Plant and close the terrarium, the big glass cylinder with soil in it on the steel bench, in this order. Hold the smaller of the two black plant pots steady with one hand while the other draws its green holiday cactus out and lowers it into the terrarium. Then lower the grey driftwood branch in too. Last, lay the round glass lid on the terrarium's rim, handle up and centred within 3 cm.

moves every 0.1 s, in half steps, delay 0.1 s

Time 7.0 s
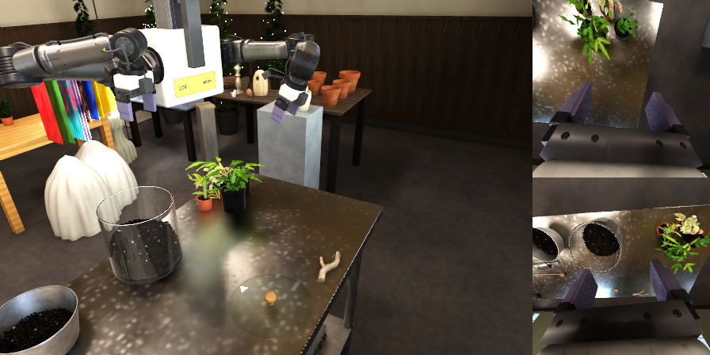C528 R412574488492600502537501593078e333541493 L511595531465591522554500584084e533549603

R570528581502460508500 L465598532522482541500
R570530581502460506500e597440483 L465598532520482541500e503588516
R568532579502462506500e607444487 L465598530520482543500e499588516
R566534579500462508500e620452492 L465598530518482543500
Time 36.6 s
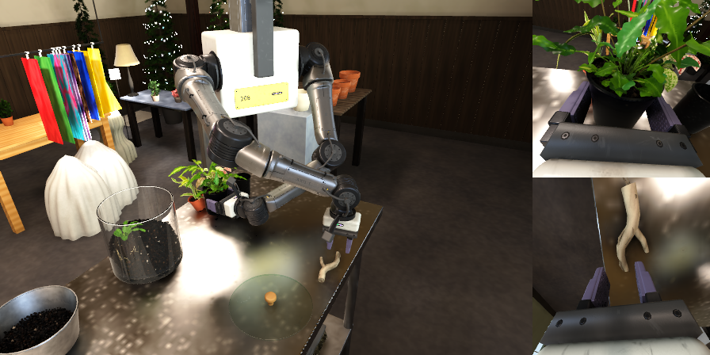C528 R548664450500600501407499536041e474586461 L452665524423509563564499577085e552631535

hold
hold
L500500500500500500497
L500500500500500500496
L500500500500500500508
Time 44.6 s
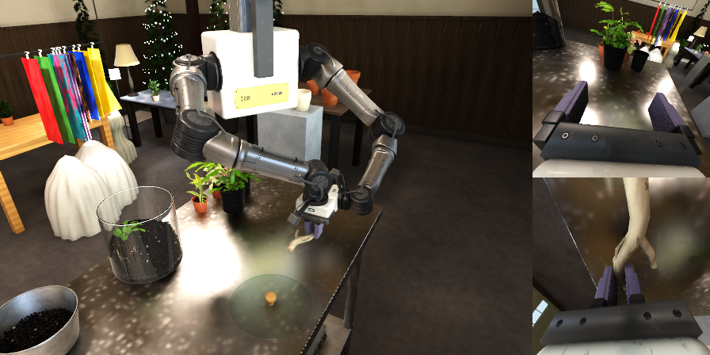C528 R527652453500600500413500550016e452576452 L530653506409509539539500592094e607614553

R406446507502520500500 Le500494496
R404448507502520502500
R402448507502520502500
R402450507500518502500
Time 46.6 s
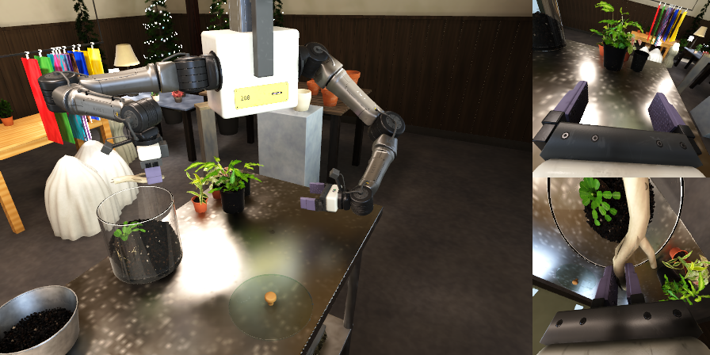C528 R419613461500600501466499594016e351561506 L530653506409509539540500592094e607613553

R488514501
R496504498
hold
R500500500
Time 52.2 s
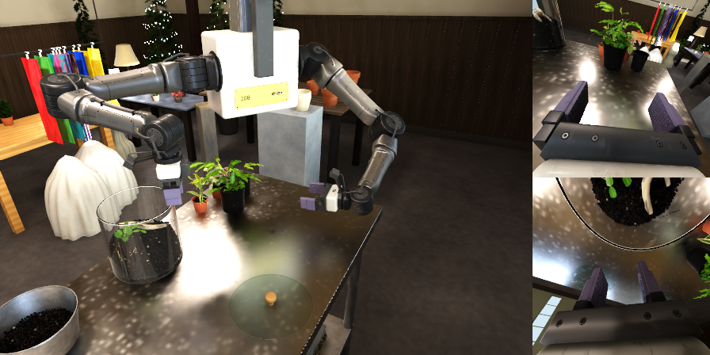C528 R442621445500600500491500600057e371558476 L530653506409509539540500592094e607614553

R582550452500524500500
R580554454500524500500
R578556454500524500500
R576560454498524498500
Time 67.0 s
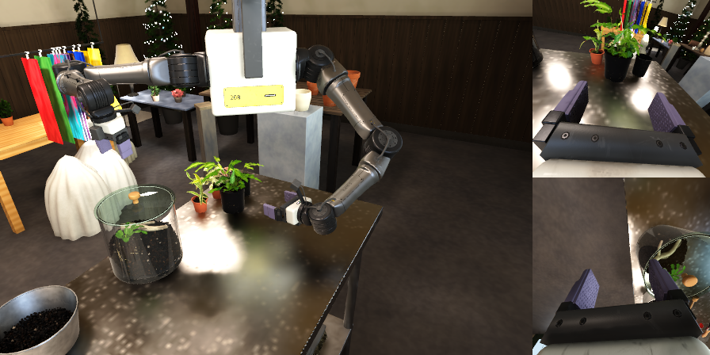C528 R381605499506599510585501448078e334561563 L499653495430509571571500570094e588614509

B500500436
B500500443
B500500453
B500500465
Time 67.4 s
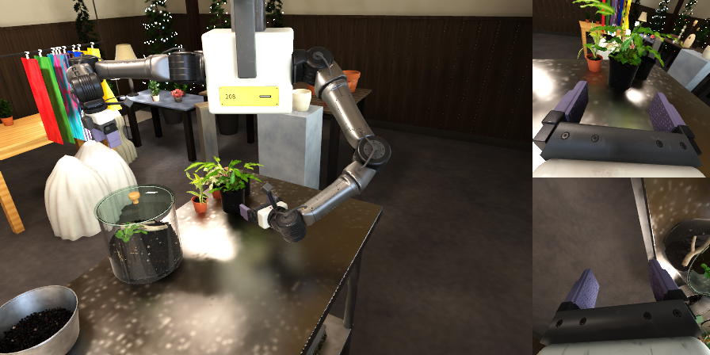C528 R368605519507599509575500434078e333561590 L484653493444509582583500556094e574614492

B500500479
B500500492
hold
hold
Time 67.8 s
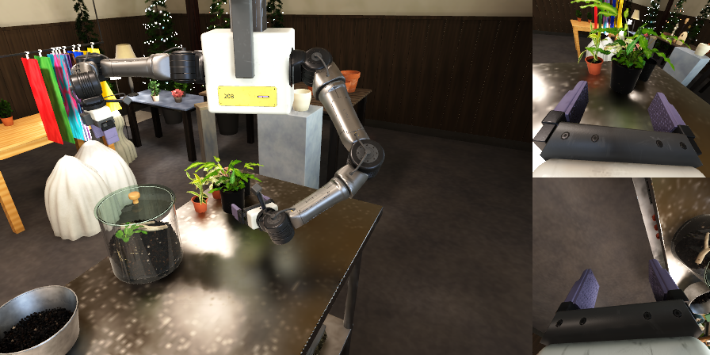C528 R366605524508599509572501431078e334561596 L481653494447509584585500553094e571614488

hold
hold
R518510503506506494500
R540524508511512487500
R565540513519520481500
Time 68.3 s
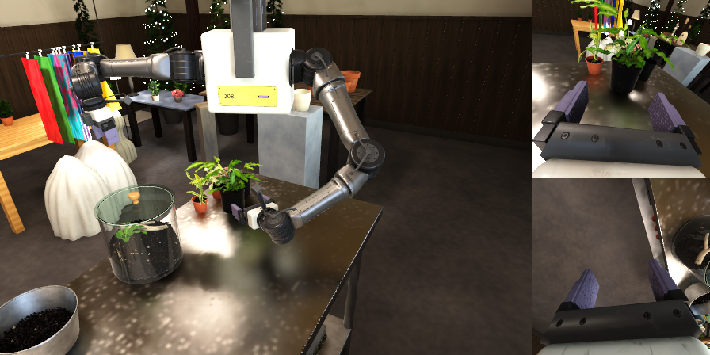C528 R368606524510599510571500430078e334561595 L481653494447509584585500553094e571614489

R585554516525526473500
R595562515524530467500
R595564515522530465500
R591568514522530463500
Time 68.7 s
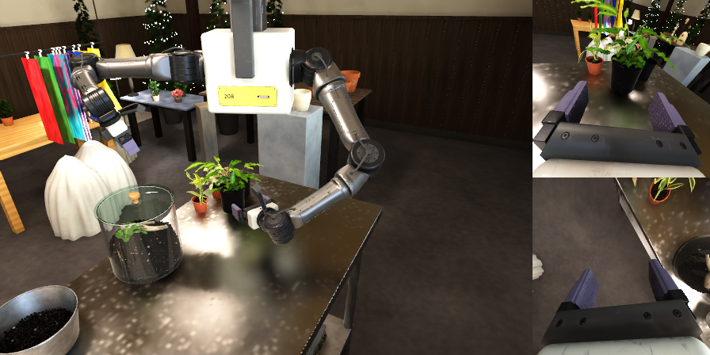C528 R385617527531592522557501418078e332561587 L481653493447509584585500553094e571614489

R584572508520530461500
R578578502516530461500
R570584501514532459500
R562590495512532457500e505534440
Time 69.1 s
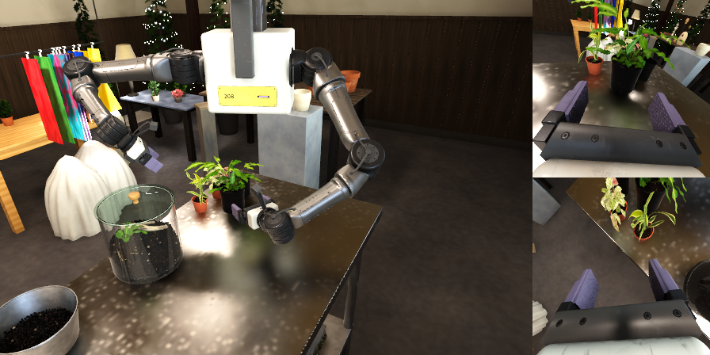C528 R404633528561575525537501407078e332564576 L481653493447509584585500553094e571614489

R554594489510530459500
R547594484506528462500
R545590484504528464500
R537570488503520476500
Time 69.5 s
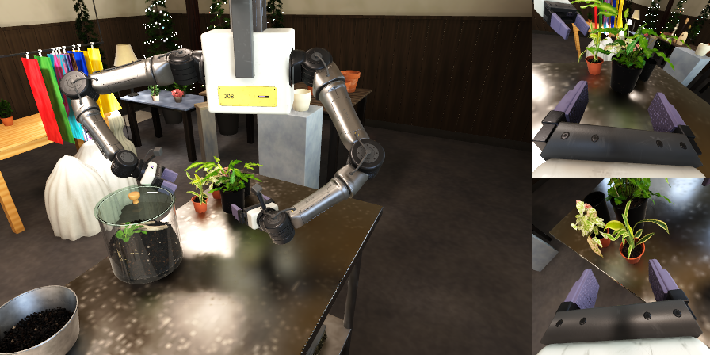C528 R417653526586550514516501401078e334575562 L481653493447509584585500553094e571614489

R528546491499512486500
R514524493e510532502
hold
hold
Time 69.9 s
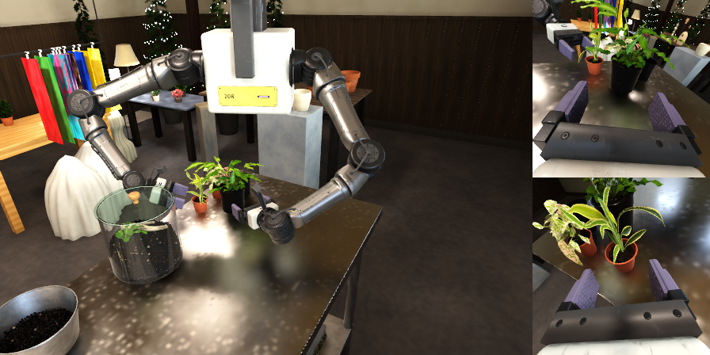C528 R423664524592538505505501400078e338587559 L481653493447509584585500553094e571613489

hold
hold
hold
R506504500
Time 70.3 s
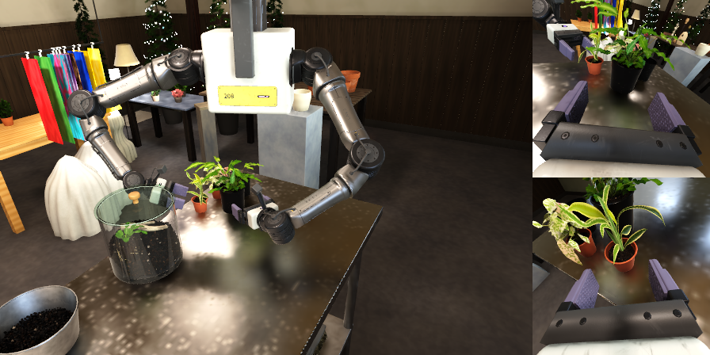C528 R423665524592538505505500400078e338587559 L481653493447509584585500553094e571613489

R512508497
R520512499500502498500e508524502
R526514499e510532506
R530516503e512532503
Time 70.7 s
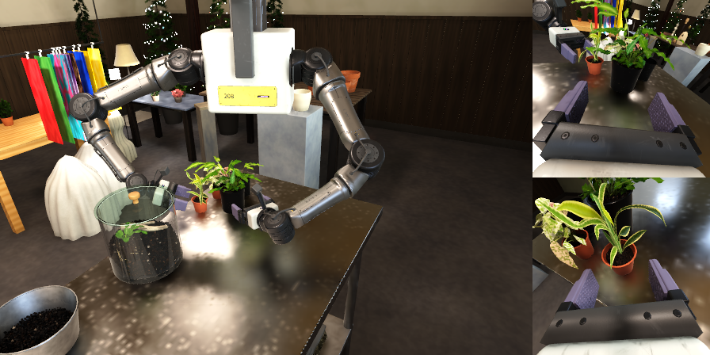C528 R426667524593537504504500400078e339590559 L481653493447509584585500553094e571613489

R530514501e512530501
R526512501e510524500
R524510503e510520498
R518508501e508516500
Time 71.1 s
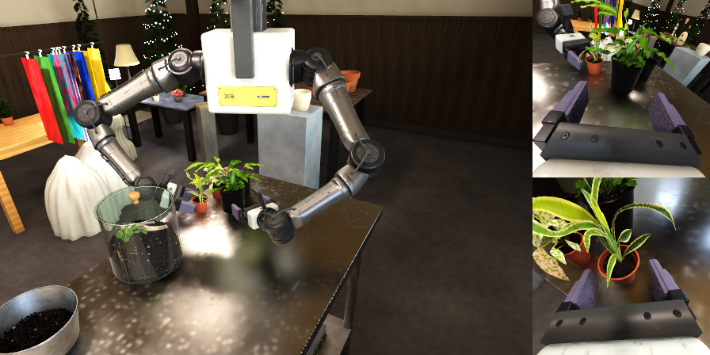C528 R433670524593537504504500400078e342597559 L481653493447509584585500553094e571613489

R512506501e506512502
Re502506502
R500500500
hold
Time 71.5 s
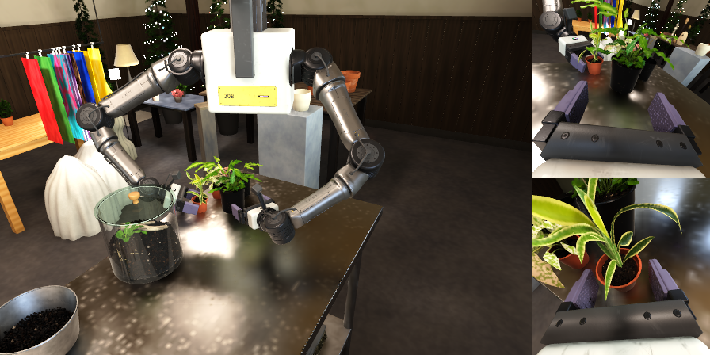C528 R435671525593537504504500400078e343599559 L481653493447509584585500553094e571613489

R500500500500500500497
R500500500500500500496
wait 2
R500500500500500500497
hold
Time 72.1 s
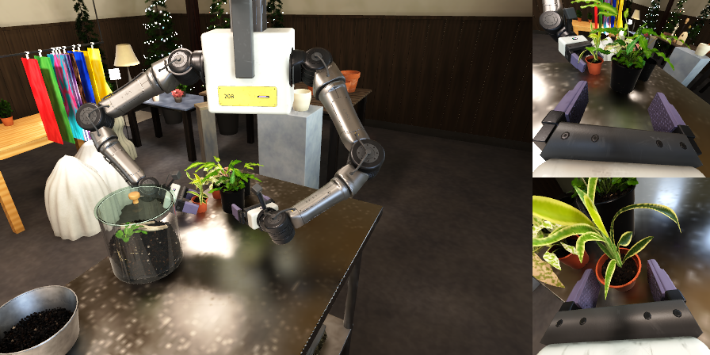C528 R435670524593537504504500400071e343599559 L481653493447509584585500553094e571614489

R500500500500500500497
hold
R500500500500500500497
hold
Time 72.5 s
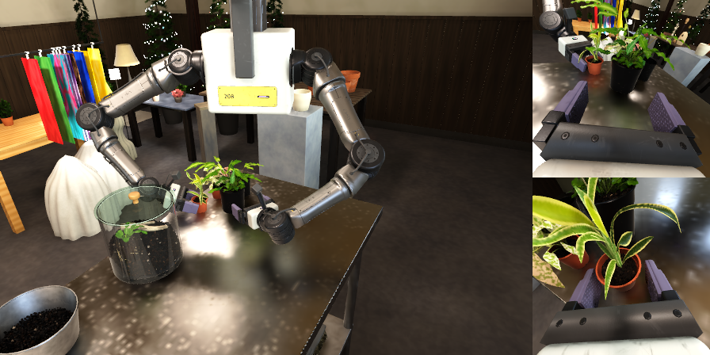C528 R435670524593537504504500400068e343599559 L481653493447509584585500553094e571614489

R500500500500500500497
hold
R500500500500500500497
hold
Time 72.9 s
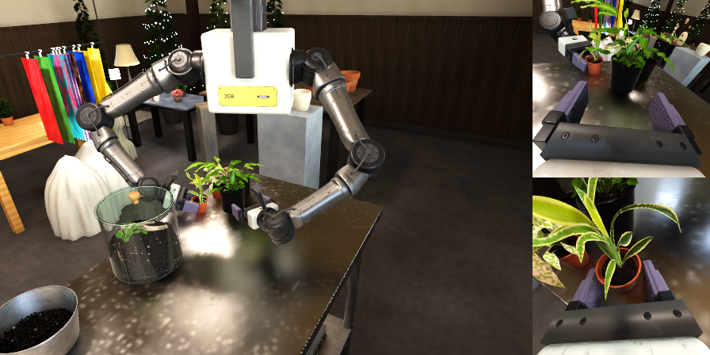C528 R435670524593537504504500400062e343599559 L481653493447509584585500553094e571614489

R500500500500500500497
hold
R500500500500500500497
hold
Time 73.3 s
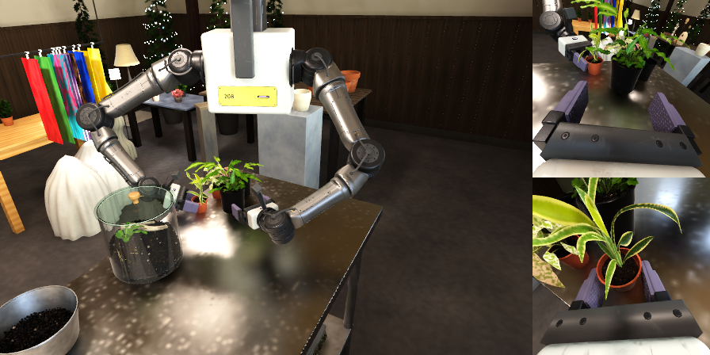C528 R435670524593537504504500400056e343599559 L481653493447509584585500553094e571614489

hold
hold
R502500502500492500497
R502500502500484500496
R504500502500474500508
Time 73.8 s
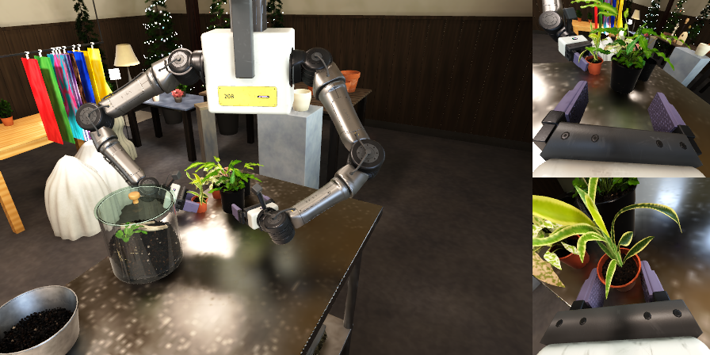C528 R435670525593537506507500400053e343599558 L481653494447509584585500553094e571614489

R506500502500466500500
R510500504500460500508
R508500504500460500500
R506500504500464500500
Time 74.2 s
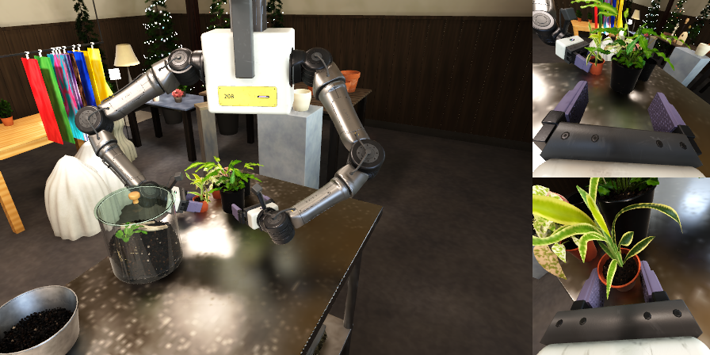C528 R436670525587537532534500406053e347601547 L481653493447509584585500553094e571614489

R506500502500468500500
R506500502500476500500
R504500502500484500523
R500500502500492500500
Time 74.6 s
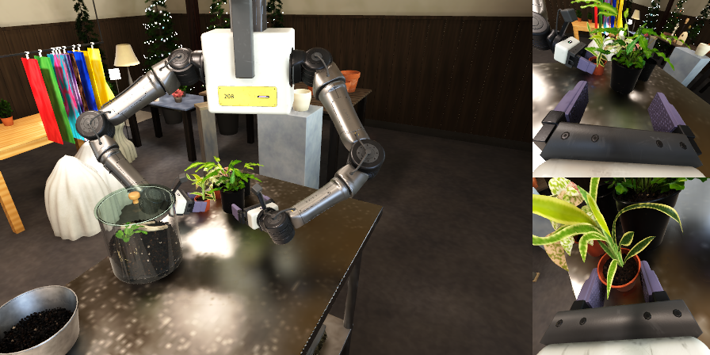C528 R438670526578537550553500415053e351602541 L481653493447509584585500553094e571614489

R500500500
hold
hold
hold
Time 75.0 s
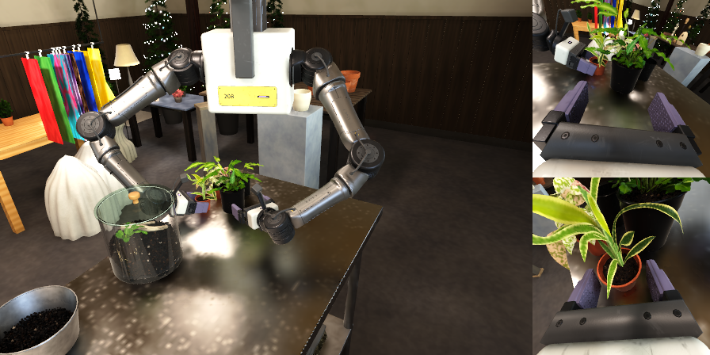C528 R438670526577537551555500417075e351602540 L481653493447509584585500553094e571614489

hold
hold
hold
hold
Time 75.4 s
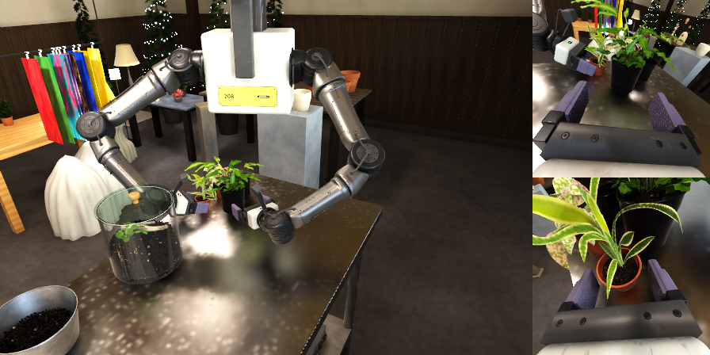C528 R438670526577537551555500417076e351602540 L481653493447509584585500553094e571614489

R496498498
R490496494500504500500
R481492489500508500500e488484507
R473486487500510500500
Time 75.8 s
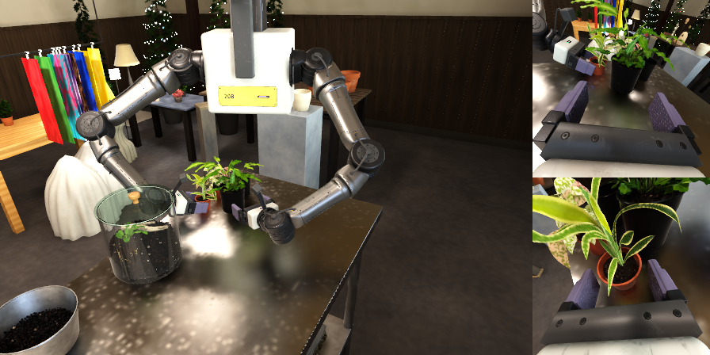C528 R437670525578537550554500416076e350601541 L481653493447509584585500553094e571614489

R463480484500516500500
R455474486500522500500
R447468487500528500500
R445466485500532500500
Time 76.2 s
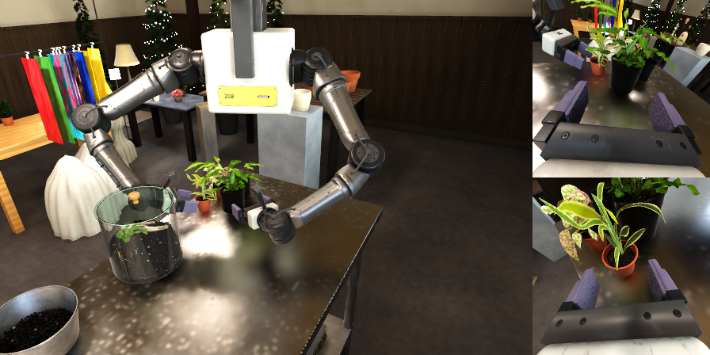C528 R429666522583538540544500410076e345596547 L481653493447509584585500553094e571614489

R445466485500532500500
R449468486500528500500
R461476490500522500500
R476486493500514498500
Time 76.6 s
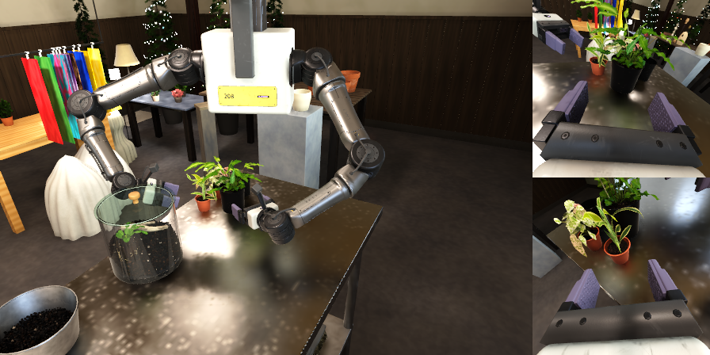C528 R417658519590538520522500402076e338587559 L481653493447509584585500553094e571614489

R490494496
R498498498500502500500
hold
hold
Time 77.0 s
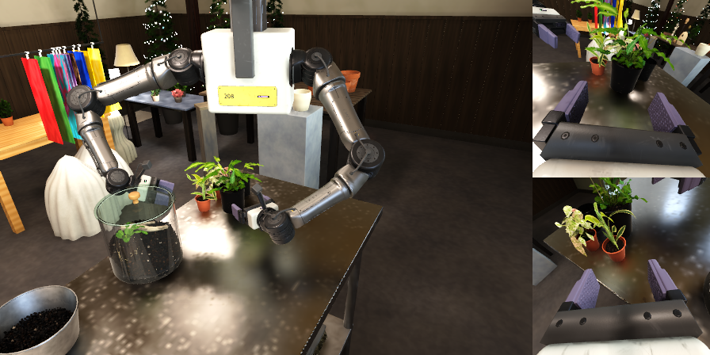C528 R414656518592537514515500401076e337585563 L481653493447509584585500553094e571614489

hold
hold
hold
hold
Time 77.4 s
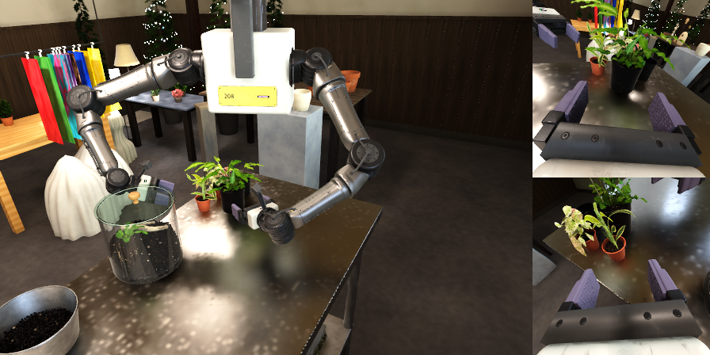C528 R414656518592537514515500401076e337585563 L481653493447509584585500553094e571614489

hold
hold
hold
hold
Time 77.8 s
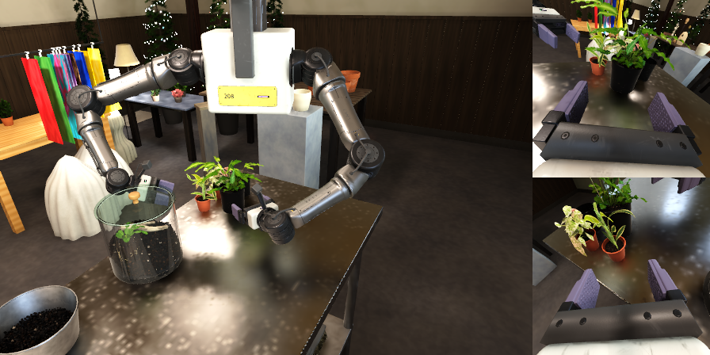C528 R414656518592537514515500401076e337585563 L481653493447509584585500553094e571614489

hold
hold
hold
hold
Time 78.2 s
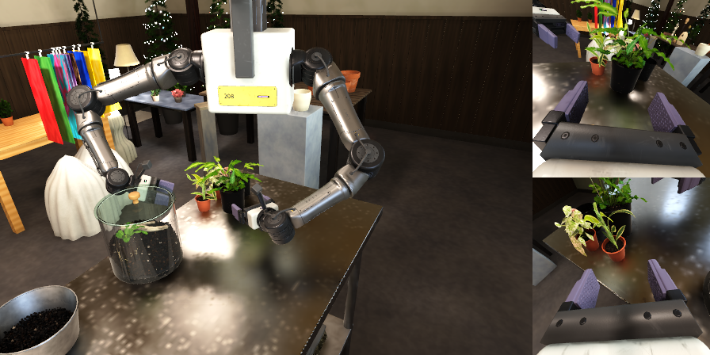C528 R414656518592537514515500401076e337585563 L481653493447509584585500553094e571614489

hold
hold
hold
hold
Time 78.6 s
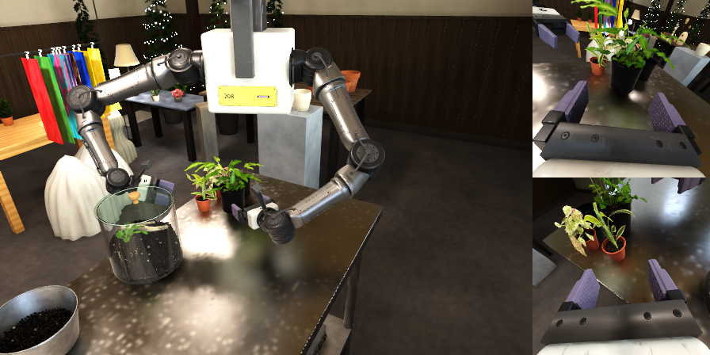C528 R414656518592537514515500401076e337585563 L481653493447509584585500553094e571614489

done
